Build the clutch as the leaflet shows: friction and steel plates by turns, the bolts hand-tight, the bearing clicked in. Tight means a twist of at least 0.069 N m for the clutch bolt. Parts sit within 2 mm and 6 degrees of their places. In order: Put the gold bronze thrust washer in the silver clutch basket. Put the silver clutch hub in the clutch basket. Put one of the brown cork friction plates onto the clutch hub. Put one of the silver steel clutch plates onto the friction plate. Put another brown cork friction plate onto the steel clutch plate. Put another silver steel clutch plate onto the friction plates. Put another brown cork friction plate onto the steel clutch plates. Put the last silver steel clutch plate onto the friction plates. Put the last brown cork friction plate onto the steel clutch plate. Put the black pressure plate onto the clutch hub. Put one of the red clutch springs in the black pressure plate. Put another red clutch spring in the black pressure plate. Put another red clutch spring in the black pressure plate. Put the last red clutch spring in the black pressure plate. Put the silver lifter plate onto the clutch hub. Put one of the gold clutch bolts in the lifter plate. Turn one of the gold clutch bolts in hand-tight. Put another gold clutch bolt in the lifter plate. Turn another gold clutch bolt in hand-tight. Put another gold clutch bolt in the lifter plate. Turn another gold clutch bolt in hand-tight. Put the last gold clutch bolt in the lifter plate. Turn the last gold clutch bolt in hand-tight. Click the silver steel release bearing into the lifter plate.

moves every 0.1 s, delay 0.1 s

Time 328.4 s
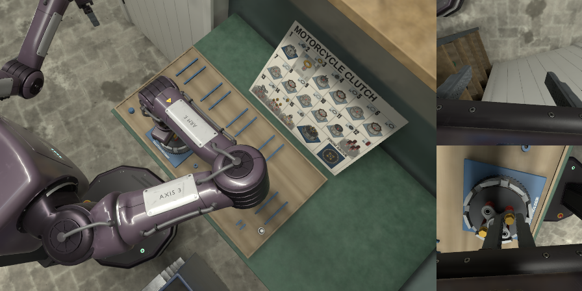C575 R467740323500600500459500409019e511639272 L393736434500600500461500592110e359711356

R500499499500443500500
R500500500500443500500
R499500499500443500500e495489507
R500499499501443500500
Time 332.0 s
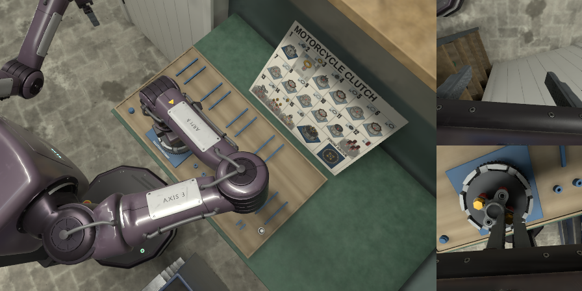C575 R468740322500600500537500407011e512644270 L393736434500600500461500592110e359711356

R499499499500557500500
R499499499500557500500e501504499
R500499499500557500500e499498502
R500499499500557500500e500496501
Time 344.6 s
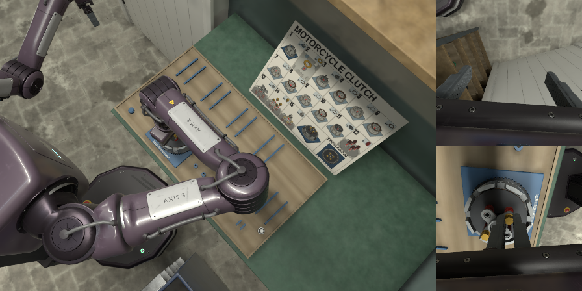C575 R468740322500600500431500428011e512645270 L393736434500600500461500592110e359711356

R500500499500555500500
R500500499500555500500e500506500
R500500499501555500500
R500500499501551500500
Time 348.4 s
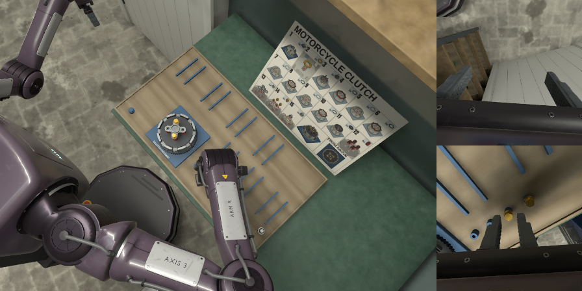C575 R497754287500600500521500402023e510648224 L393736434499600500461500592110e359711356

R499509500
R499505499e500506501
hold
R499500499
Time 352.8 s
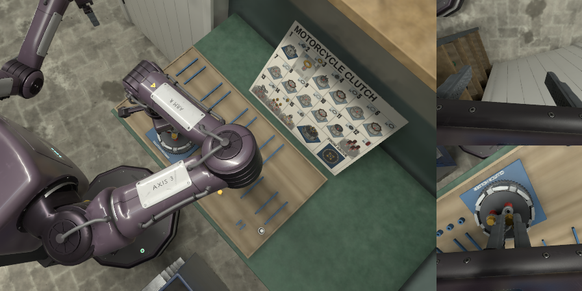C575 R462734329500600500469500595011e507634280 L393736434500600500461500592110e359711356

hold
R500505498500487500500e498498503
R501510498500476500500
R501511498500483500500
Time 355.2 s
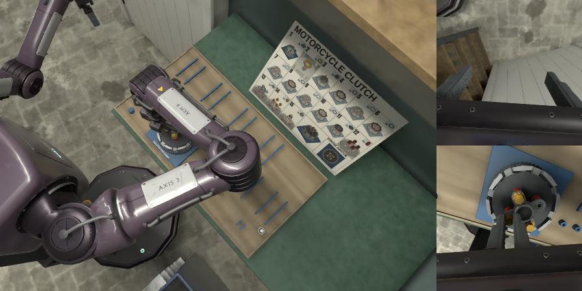C575 R462740329500600500587500451011e508643280 L393736434500600500461500592110e359711355

R500499499500556501500e499497501
R499499499500557500500
R499499499500557500500e498499503
R499499499500556500500e500496501
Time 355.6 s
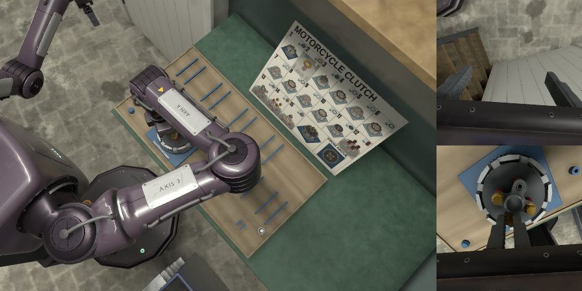C575 R462740329500600500519500402011e508644279 L393736434500600500461500592110e359711356

R499499499500557500500
R499499499500557500500e500500501
R500499499500556501500e499496501
R499499499500556501500
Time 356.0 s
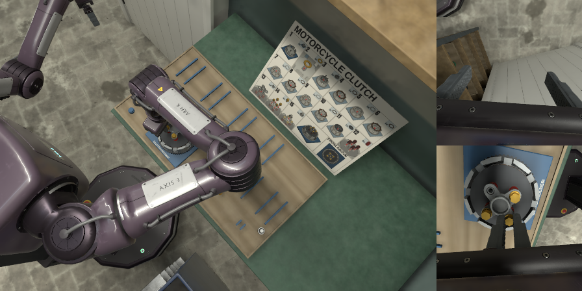C575 R462740329500600500438500422011e508643280 L393736434500600500461500592110e359711356

R499499499500557500500e501500499
R499499499500557500500e500496501
R499499499500557500500
R499499498500553500514
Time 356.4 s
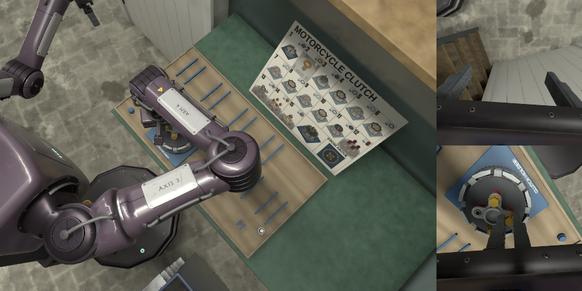C575 R462740329500600500400500497011e508643280 L393736434500600500461500592110e359711356

R499499498500533500508e501504499
hold
hold
R500499499500500500500
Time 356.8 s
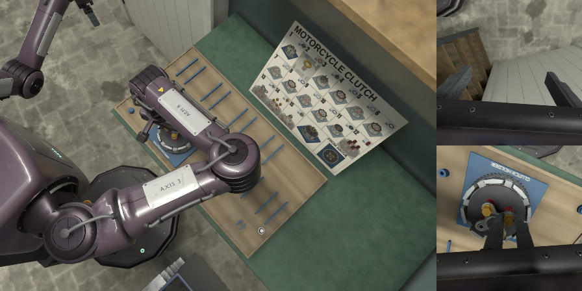C575 R462740329500600500407500536023e508645279 L393736434500600500461500592110e359711356

hold
hold
hold
hold
hold
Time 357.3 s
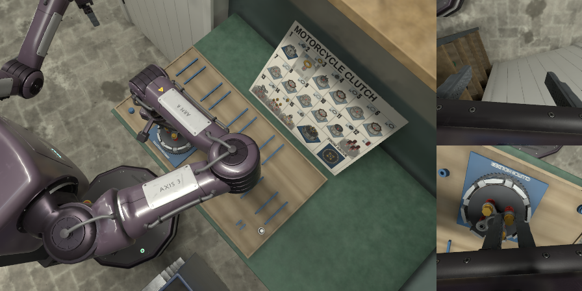C575 R462740329500600500407500536019e508645279 L393736434500600500461500592110e359711356

hold
hold
R500500498
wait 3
R500499499500476500500
R500499499500452500500
R500499498500444500500e498489503
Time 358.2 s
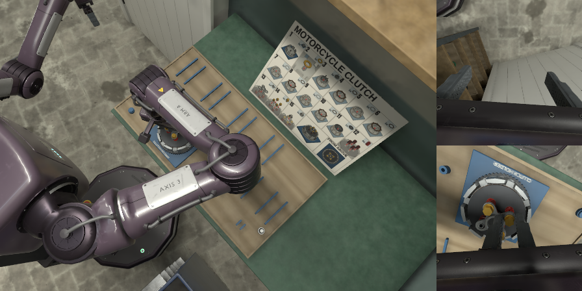C575 R462740329500600500402500522019e508644279 L393736434500600500461500592110e359711356

R500499498500443500500
R500499499500442500500
R499500499500443500500e498489503
R500500499500443500500
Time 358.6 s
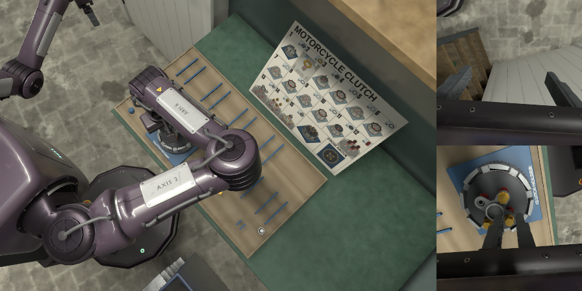C575 R462740329500600500420500440019e508640280 L393736434500600500461500592110e359711356

R500499499500443500500
R500499499500443500500e496487504
R499499499500443500500
R499499499501443500500
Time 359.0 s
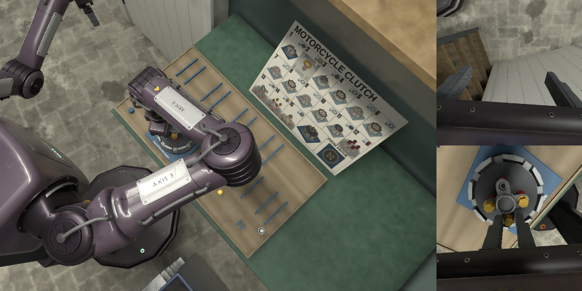C575 R462740329500600500495500400019e506635282 L393736434500600500461500592110e359711356

R500499499500443500500e496489504
R500499499500443500500
R500499499500443500500e493486506
R500500498500443500500
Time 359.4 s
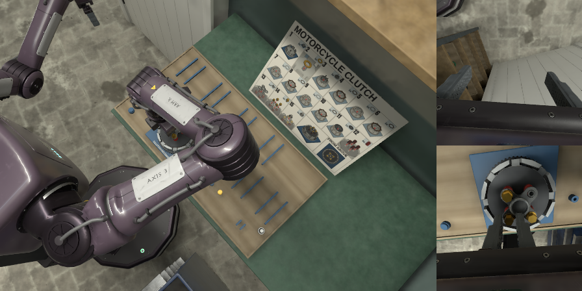C575 R462740329500600500573500432019e504630284 L393736434500600500461500592110e359711356

R500499499501443500500
R500499499501443500500e497495502
R500500498500443500500
R500500499500443500500e498499502
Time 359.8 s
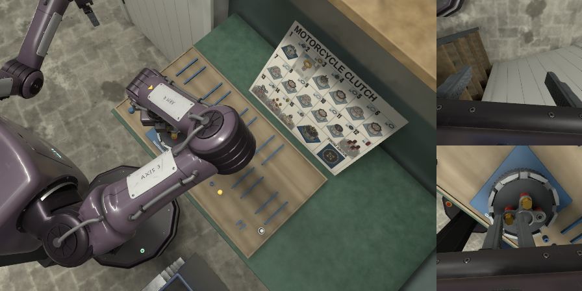C575 R462740329500600500597500523019e501624285 L393736434500600500461500592110e359711356

R500499499500443500500e501503500
R500499498500443500500e501503500
R500499499500443500500e500503501
R500500499500443500500
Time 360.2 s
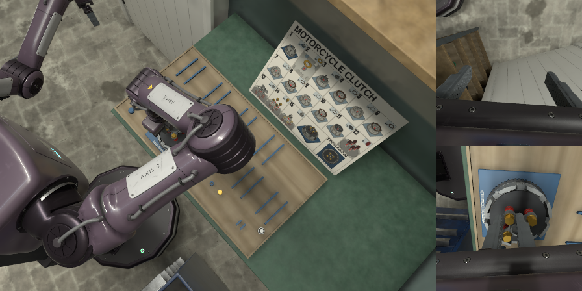C575 R462740329500600500554500584019e502625285 L393736434500600500461500592110e359711356

R500499499500447500481e500501500
R499499498500468500500
R499500498500489500500
hold
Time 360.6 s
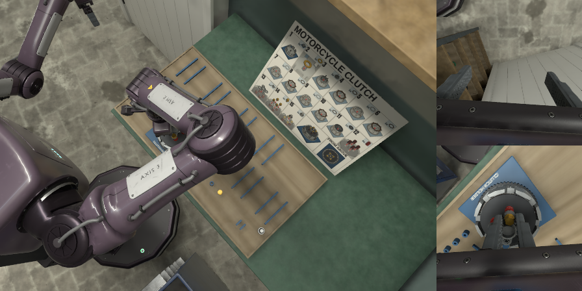C575 R462740329500600500486500599019e502625285 L393736434500600500461500592110e359711356

hold
hold
R500499499500504500500
R500499499500524500500
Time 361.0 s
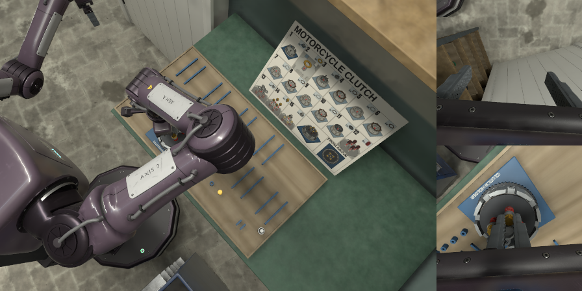C575 R462740329500600500487500599011e502625285 L393736434500600500461500592110e359711356

R500499498500546500500
R500499498501555500500
R500499498501557500500
R500499499500557500500
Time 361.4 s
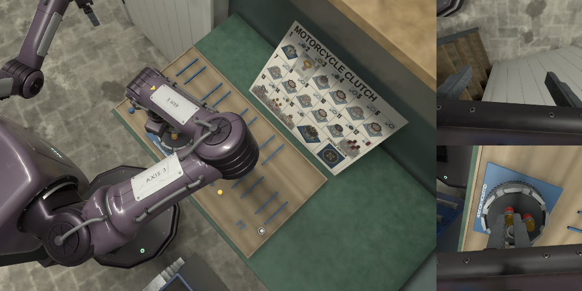C575 R462740329500600500551500586011e504629283 L393736434500600500461500592110e359711356

R500500499500557500500
R500500499500557500500e503509498
R500499498500557500500
R500499498500557500500
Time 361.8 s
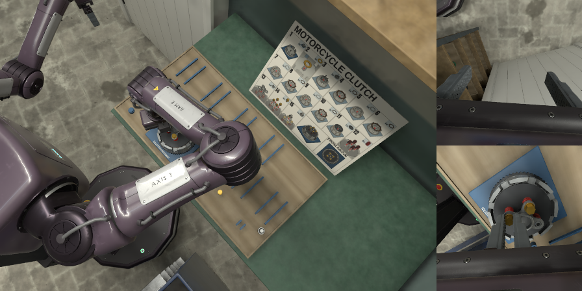C575 R462740329500600500600500506011e507636281 L393736434500600500461500592110e359712356

R500499499500557500500
R500499499500557500500
R500499499500557500500e502509498
R499499498500557500500
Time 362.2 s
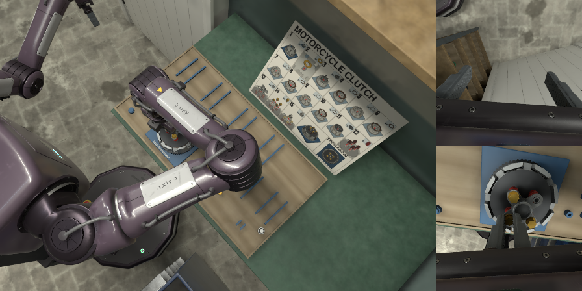C575 R462740329500600500576500435011e508640280 L393736434500600500461500592110e359712356

R499500499500557500500
R499499499500557500500e500506501
R499499499500557500500e499498502
R499499499500557500500e499498502
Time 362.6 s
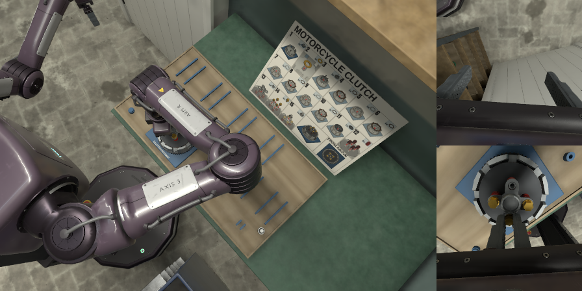C575 R462740329500600500499500400011e508644279 L393736434500600500461500592110e359711356

R500499499500557500500e500502500
R500499499500557500500e499497502
R500499499500557500500
R500499499500557500500e500504500
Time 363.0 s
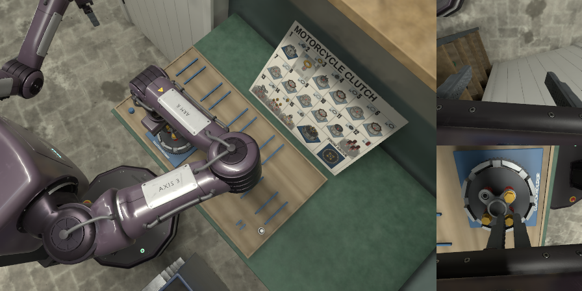C575 R462740329500600500423500437011e508643279 L393736434500600500461500592110e359711356

R500499499500557500500e498497503
R500499499500557500500
R500499499500553500514e501504499
R500499498500533500508 Le502500503
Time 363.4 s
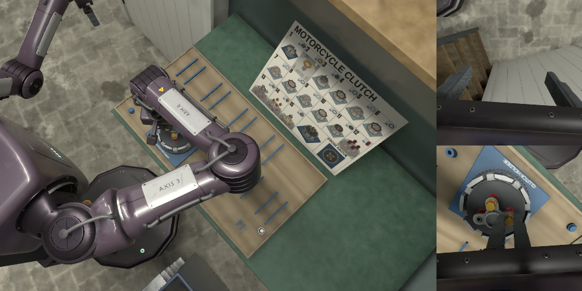C575 R462740329500600500402500518011e508644279 L393736434500600500461500592110e359711356

hold
hold
R500499499500500500500
hold
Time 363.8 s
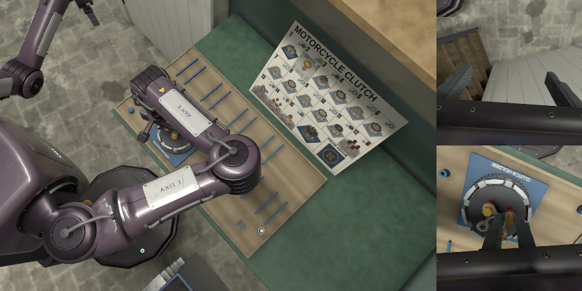C575 R462740329500600500407500536019e509645279 L393736434500600500461500592110e359711356

hold
hold
R499500499501476500500e499493502
R499500499501451500500
R500499499500443500500
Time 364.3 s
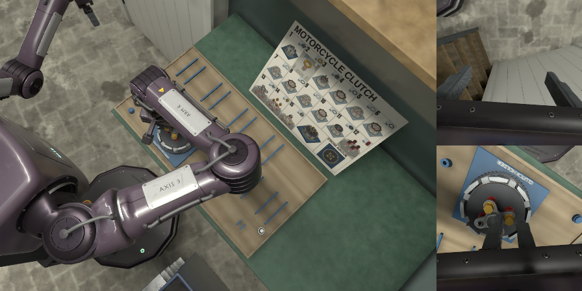C575 R462740329500600500401500512019e508644279 L393736434500600500461500592110e359711356

R500499498500443499500
R500499499500443499500e496489506
R499499499500443500500
R500499498500443500500e495488505
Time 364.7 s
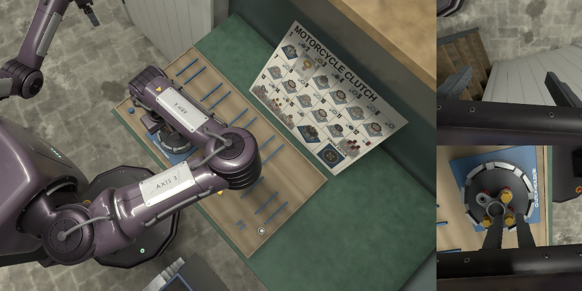C575 R462740329500600500427500431019e507640281 L393736434500600500461500592110e359711355

R500500498500443500500
R500499499500443500500
R500499499500443500500e496490504
R500499499500443500500
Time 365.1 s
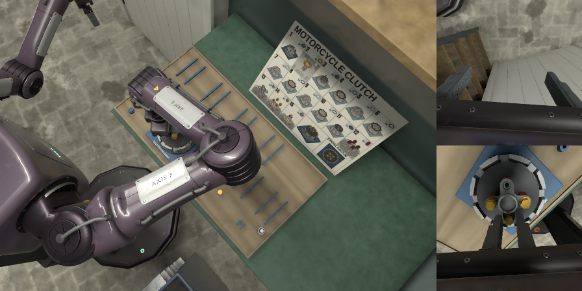C575 R462740329500600500517500401019e506633282 L393736434500600500461500592110e359711356

R499499499500443500500e494486505
R499500499500443500500
R500499499500444500500
R500499499500443500500e494487505
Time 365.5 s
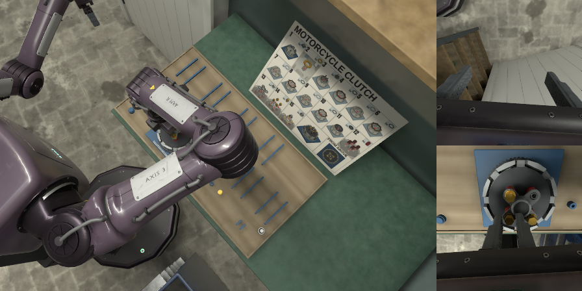C575 R462740329500600500580500440019e504629284 L393736434500600500461500592110e359711356

R500500498501443500500
R500499499501443500500e498497501
R500499499500443500500
R500499499500443500500e499500501
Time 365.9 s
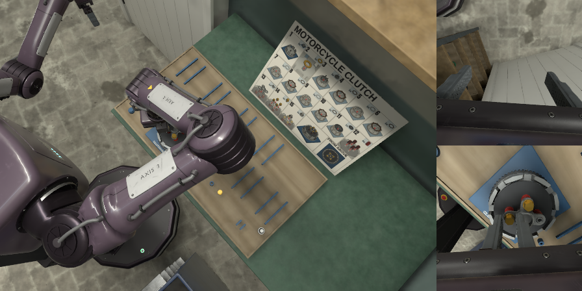C575 R462740329500600500597500523019e502625285 L393736434500600500461500592110e359711356

R500499499500443500500e500501501
R500500498500443500500e501504500
R500500498500443500500
R500500498500443500500e499500501
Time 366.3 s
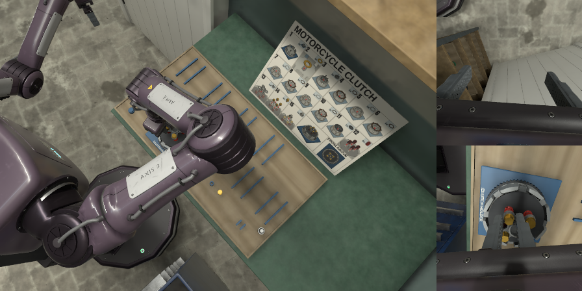C575 R462740329500600500535500594019e501624285 L393736434500600500461500592110e359711356

R500499499500447500481e501503500
R499499499500468500500
R500499499500489500500
hold
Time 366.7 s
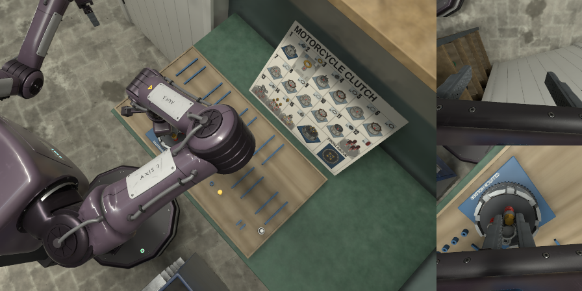C575 R462740329500600500485500599012e501624285 L393736434500600500461500592110e359711356

hold
hold
R500500499500504500500
R500500499500524500500
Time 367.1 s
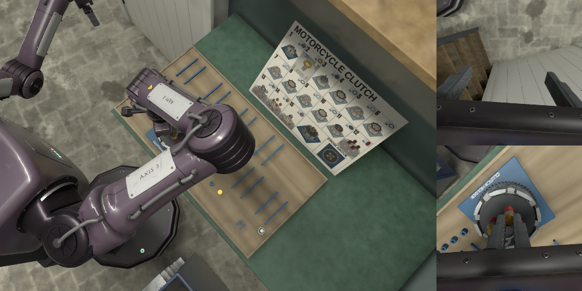C575 R462740329500600500487500599011e501625285 L393736434500600500461500592110e359711356

R500500498500546500500
R500500498500555500500
R500500498500557500500
R500500499500557500500
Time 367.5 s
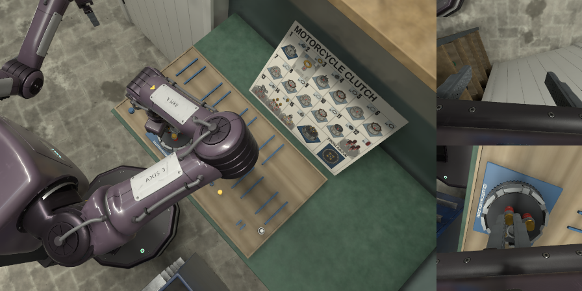C575 R462740329500600500560500580011e504631283 L393736434500600500461500592110e359711356

R500500499500557500500e504511498
R500500499500557500500
R500500499500557500500
R500500498500557500500
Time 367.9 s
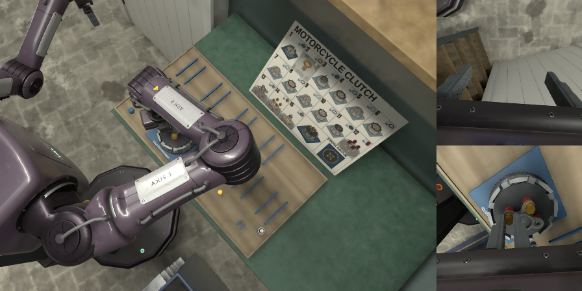C575 R462740329500600500599500516011e506634282 L393736434500600500461500592110e359711356

R500500498500557500500e503510497
R500500499500557500500
R500500499500557500500
R500500499500557500500
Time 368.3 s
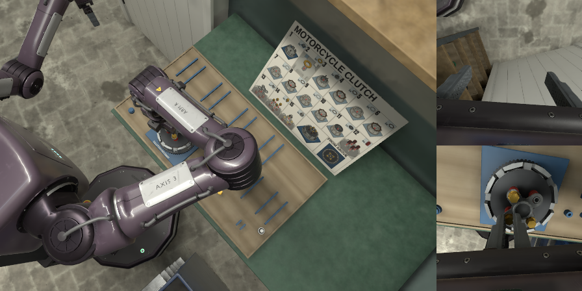C575 R462740329500600500576500435011e508639280 L393736434500600500461500592110e359711356

R500500499500557500500e502509498
R500500499500557500500
R499500499500557500500e499499502
R500500499500557500500e499496502
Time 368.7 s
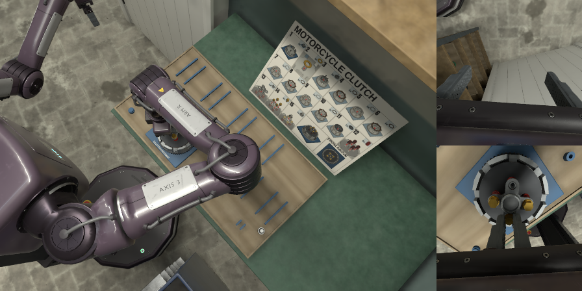C575 R462740329500600500499500400011e509644279 L393736434500600500461500592110e359711356

R500500498500557500500
R500500498500557500500e499500501
R500500499500557500500e499498502
R500500499500557500500
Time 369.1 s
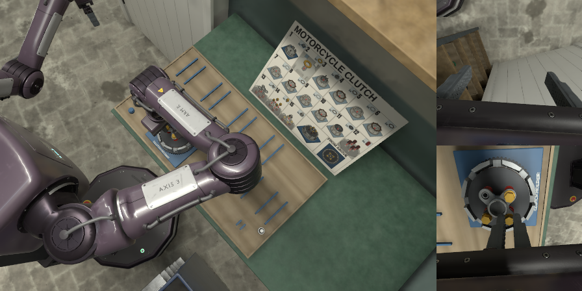C575 R462740329500600500416500446011e508643279 L393736434500600500461500592110e359712356

R500500499500557500500e499499502
R500500498500557500500e499496502
R500500499500553500515
R500500499500533500508
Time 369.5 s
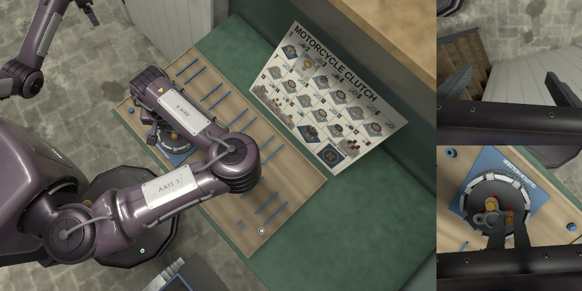C575 R462740329500600500402500518011e508643279 L393736434500600500461500592110e359712356

hold
hold
hold
hold
